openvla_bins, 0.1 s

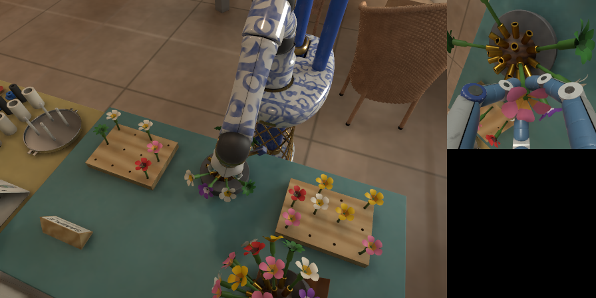R 7 52 838, -5 22 97, -25 94 -23, 8, tips 0 -9 145, 12 7 145, -11 6 145. Base. Camera 867, -1 -59 -81

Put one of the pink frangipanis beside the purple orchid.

128 128 131 128 128 128 0 128 128 128 128 128 128 128 128 128 128 128 128
